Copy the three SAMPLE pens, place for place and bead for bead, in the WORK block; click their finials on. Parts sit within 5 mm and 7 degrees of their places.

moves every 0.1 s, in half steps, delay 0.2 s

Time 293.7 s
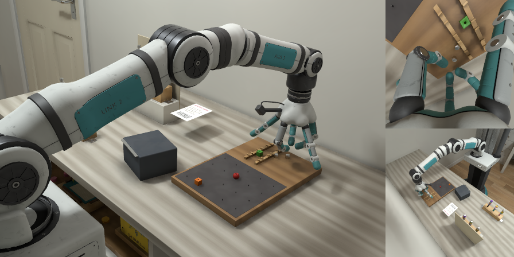C527 R571642498500600500577500563022t500481633i610465632m511516633r489515633l389464631e493558434

R498526511
R499524508
R498522504
R499520498
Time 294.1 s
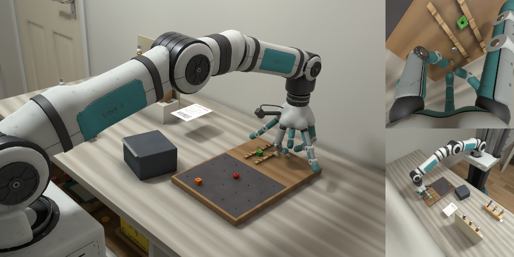C527 R571647500500600500577500563022t500481633i610465632m511516633r489515633l389464631e494564436

R499514498
hold
hold
R499498496
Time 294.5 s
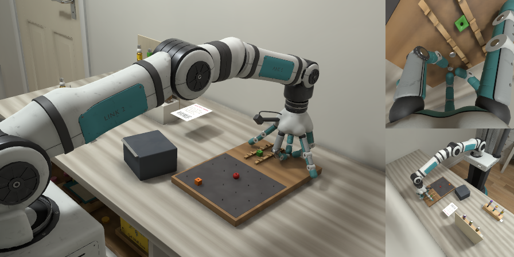C527 R571651501500600500577500563022t500481633i610465632m511516633r489515633l389464631e494566437

R499498496
Rt500503500m498498500r502498500
Rt500505500m497496500r503496500
Rt500505500m497496500r503496500
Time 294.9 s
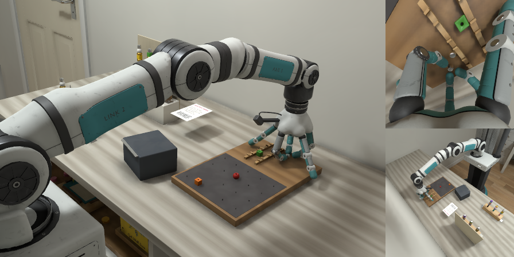C527 R571651501500600500577500563022t500481633i610465632m511516633r489515633l389464631e494566437

Rt500505500m497495500r503495500
Rt500505500m497495500r503495500
Rt500505500m497495500r503495500
Rt500500499m500500499r504495499
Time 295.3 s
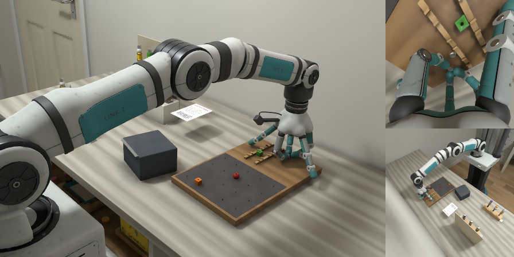C527 R571651501500600500577500563011t500487633i610465632m508511633r492511633l389464631e494566437

Rt500504496i502499498m497496496r503497496l499500499
Rt500509492i500499500m494492492r505494492l502501502
Rt500512490i496501503m493491491r506493491l505502504
R499494498t500510492i494502504m494492493r505494494l507502506
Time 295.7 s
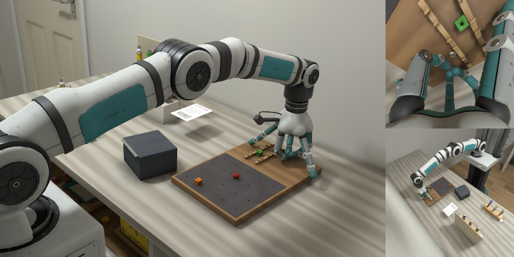C527 R571651501500600500577500563007t500488633i609465633m507510633r494508633l390464631e494566437

R499478498i494502505l507502505
R492460499t500510492i494502504l506502505
R468444503500498500500t500511492i494502504l506502504
R441438510i494502504m494491492l506502504
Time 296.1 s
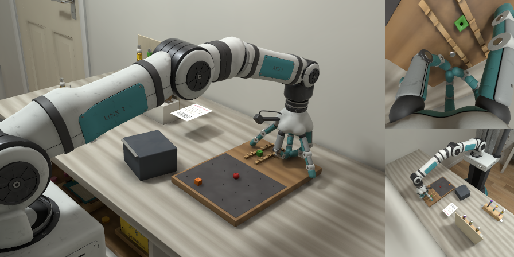C527 R571648501500600500577500563007t500488633i604466637m507510633r494508632l397467637e494563436

R413440516t500511491i494502504l503501502
R395450519i494502504r506493493l504501502
R386456520501498502500t500512489i496501502m493489490r506492492
R385460521t500513488r507491491
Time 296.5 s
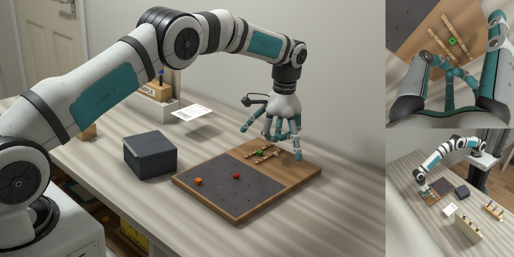C527 R556636504501600500577500564007t500489633i596469642m507510633r494508632l402468641e483542435

R385462521498498501500m493488490l504501502
R385464521498498501500i498501501r507492492l504501502
R384466520500498503500i497501501
R384468520501498502500l503501501
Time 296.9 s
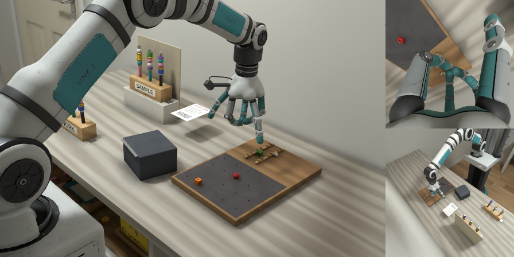C527 R530627509501600500576500565007t500489633i593470643m507510633r494508632l406469643e469528434

R384472520501498502500
R382474521498498501500i499501501l502501501
R383474522498498501500
R383476522
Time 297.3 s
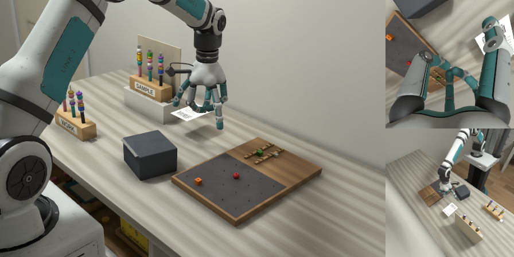C527 R504621514500600500575499566007t500489633i590471645m507510633r494508632l410471645e456519432

R384478520501498502500
R382480521501496502500
R382482521
R380484522
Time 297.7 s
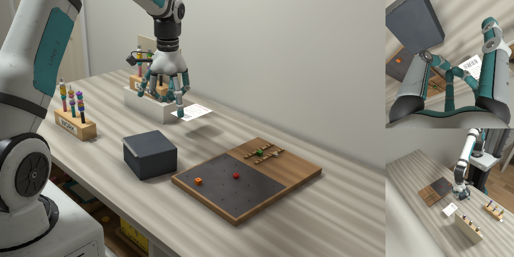C527 R478616520501600500574500567007t500489633i590471645m507510633r494508632l411471645e445515431

R380486522500498503500
R382488521
R382492521501498502500
R384496520
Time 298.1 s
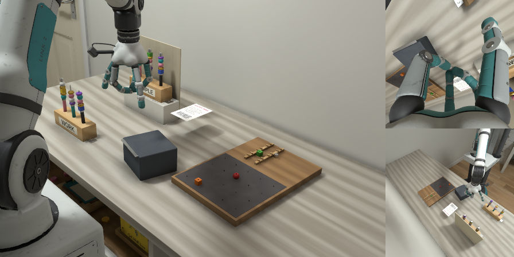C527 R448613526500600500573500568007t500489633i589471645m507510633r494508632l411471645e435514432

R392502518500498500500
R410506515
R437504511501498502500
R459502505t500514488m494487490r506492493
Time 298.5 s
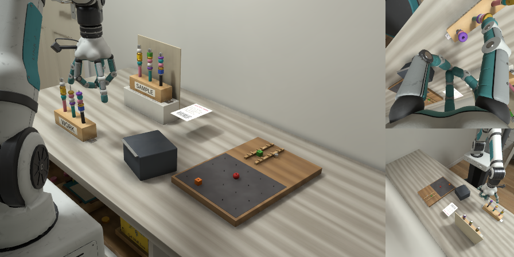C527 R427614531501600500572500569007t500489633i589471645m507510633r494508632l411471645e427516435

R481500501
hold
hold
hold
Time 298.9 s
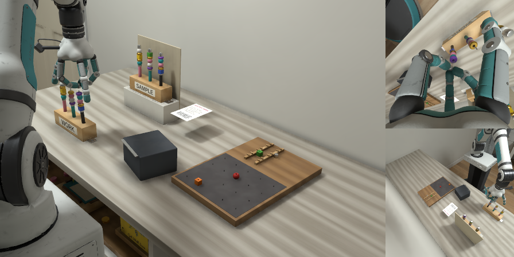C527 R419615533500600500572500570007t500489633i589471645m507510633r494508633l411471645e425517436

hold
R501498494
hold
hold
hold
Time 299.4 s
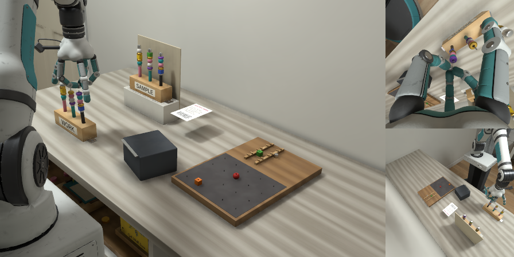C527 R419615532500600500572500570007t500489633i589471645m507510633r494508633l411471645e425517436

R502498499
R498502501
R497504502t500514487m494487489
R496504505
R496506505
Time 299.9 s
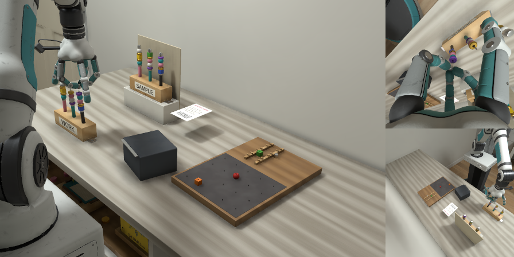C527 R419616533500600500572500570007t500489633i589471645m507510633r494508633l411471645e425518437

R498506504
R497506502
R498508501
R500508497
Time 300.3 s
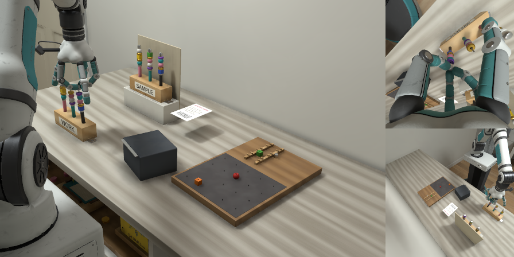C527 R418618535500600500572500570007t500489633i589471645m507510633r494508633l411471645e425519439

R502508496
R500508497
R500510497m495486488r506493493
R500512497
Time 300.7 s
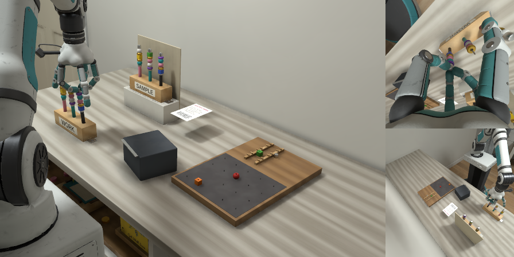C527 R418619535500600500572500570007t500489633i589471645m507510633r494508632l411471645e425519439

R500498497500500500500
hold
hold
hold
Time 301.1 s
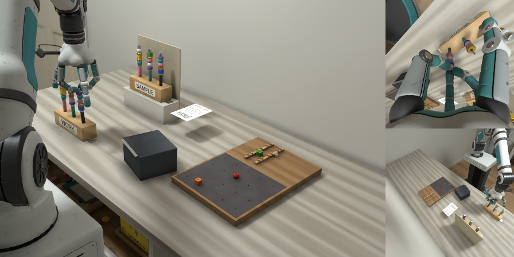C527 R418619535500600501572500570007t500489633i589471645m507510633r494508632l411471645e425519439

hold
Rr506493495
hold
R505498496
R509498496
R508498497
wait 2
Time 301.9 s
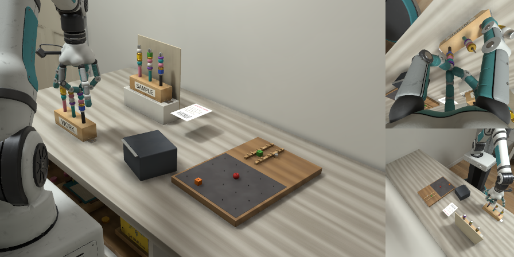C527 R420619535500600501572500570007t500489633i589471645m508510633r494508633l411471645e425519439

Rt500512489m494488490r504494495
Rt500505495m498495496r502498498
Rt500499500m501500500r500500501
Rr500501500
Rt500499500m501501500r499501500
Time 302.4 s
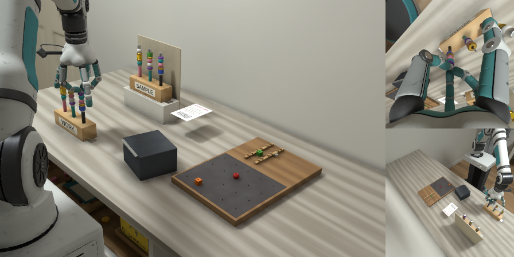C527 R420619535500600501572500570007t500488633i589471645m508510633r494509633l411471645e425519439

Rt500499500m500502500r499501500
Rt500497500m501503500r498503500
Rt500493500i505498497m503506500r495507500l494498497
Ri513495492m503504500l487496492
Rt500496500i518494489r497504500l484495490
Rt500499500i516495488l487496491
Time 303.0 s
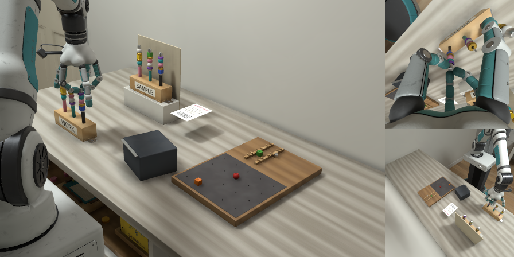C527 R420619535500600501572500570020t500482633i594470643m511515633r490514633l406469643e425519439

Ri511496491l490496492
Ri507498494l492497493
Rl494498495
hold
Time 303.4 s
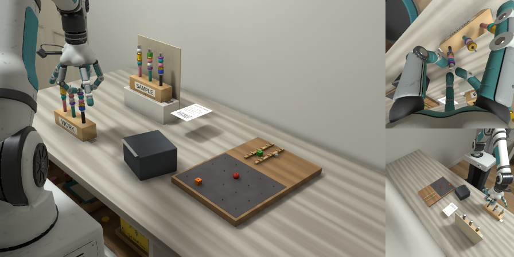C527 R420619535500600501572500570023t500481633i610464631m511516633r489516633l391464632e425519439

hold
R500482497
R502464499
R533464498
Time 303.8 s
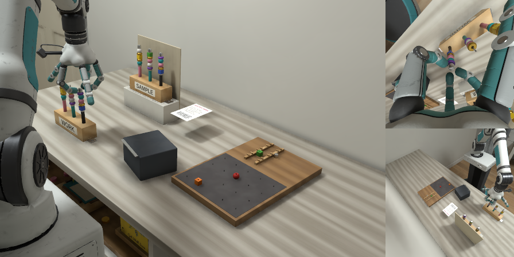C527 R420618535500600500572500570023t500481633i612464630m512516633r489516633l388463629e425519439

R576480497499502498500
R608498496499504498500
R621508494502504499500
R628512489502504499500
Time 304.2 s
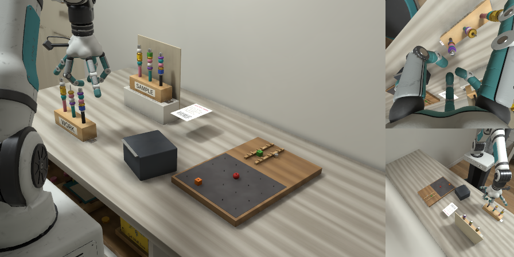C527 R431613535500600500572500569023t500481633i612464630m512516633r489516633l388463629e430518437

R627514485503504498500
R625518482
R622520478500504497500
R623522476502504496500
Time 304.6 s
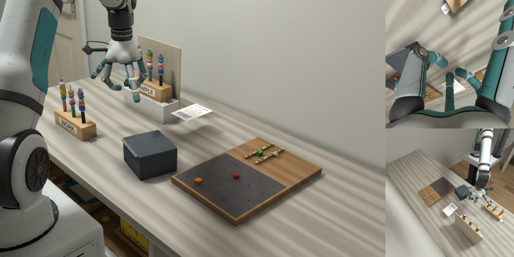C527 R459616532501600502574498567023t500481633i612464630m512516633r489516633l388463629e441519437

R622522471502504496500
R621524467502504499500
R620526465502504499500
R619526464502504496500
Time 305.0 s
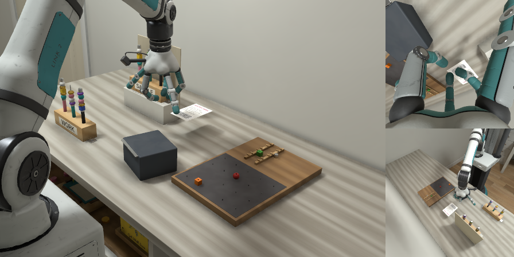C527 R486622527502600502576497565023t500481633i612464630m512516633r489516633l388463629e452522437

R617528460502504496500
R616530456503504498500
R615532454503504498500
R613534451
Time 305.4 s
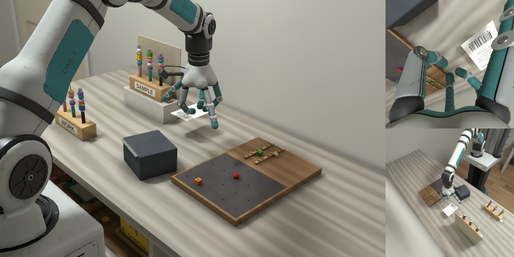C527 R513629519503600504578495563023t500481633i612464630m512516633r489516633l388463629e463526436

R610536448500504497500
R600536448502504496500
R588536451
R568528461500502497500
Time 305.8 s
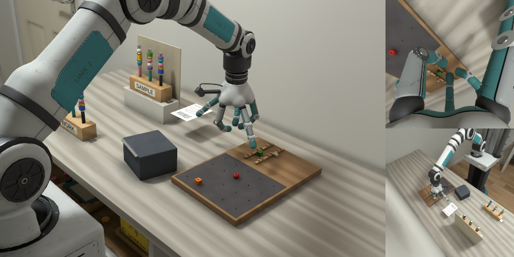C527 R540638507505600505580493560023t500481633i612464630m512516633r489516633l388463629e475533434

R546520472
R524508485502502499500
hold
hold
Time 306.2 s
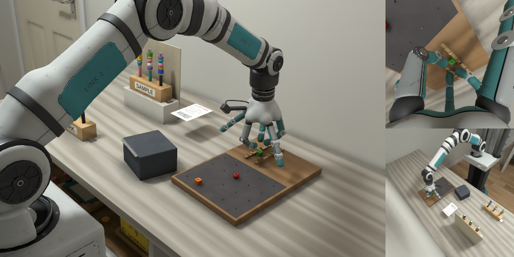C527 R552643501505600506580493559023t500481633i612464630m512516633r489516633l388463629e481538433

hold
hold
hold
R499498498
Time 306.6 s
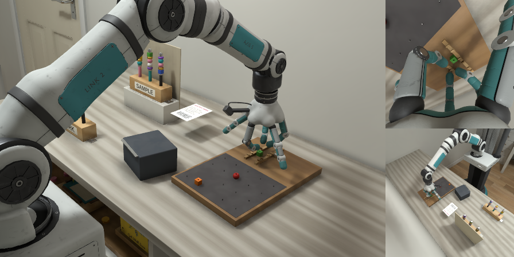C527 R551643501506600506580492559023t500481633i612464630m512516633r489516633l388463629e481537433

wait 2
R498504501t500501500m499498499r501499500
R499510506t500505500m497496499r503496500
R499512506t500505500m497495500
R499510506t500505500m497496500r503496500
R499512506t500505500m497496500r503496500
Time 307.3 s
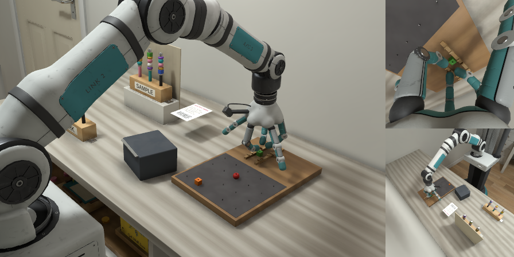C527 R551645502505600506580492559016t500484633i612464630m510513633r491513633l388463629e482539434

R500512503t500503498m498498498r501498498
R500514500t500507495i496501504m496495496r504494496l504501504
R500514500t500501499i500500499m499499499r501499499l499500500
Rt500504498i498500502m498497498r503497498l502501502
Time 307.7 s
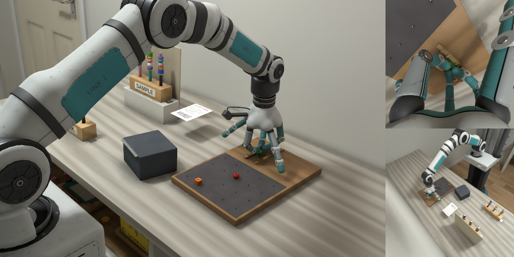C527 R551648503506600506580492559007t500490631i612464630m507509632r493509631l388464630e482541435

R500502500t500505497i497501503m496496496r504496496l503501503
R509502506t500504498i494502505m496497497r504497497l507502506
R522500514i493502505m496498498l507502505
R527500517t500500501i493502505m497499499r503499499l507502505
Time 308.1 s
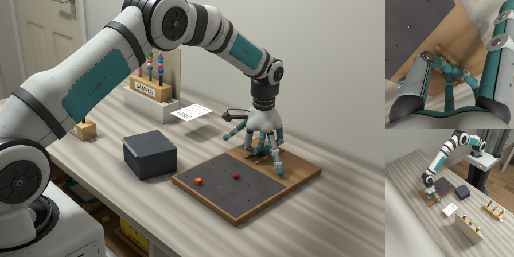C527 R552649504506600506580492559000t500494628i608465634m507506630r493506630l392465634e483543436

R527500517i494502504m497500500r503499500l505502504
R528500519t500499501i494502504l506502504
R528500519i494502504r502500500
R528502519t500499501i495502503m498501500l501500501
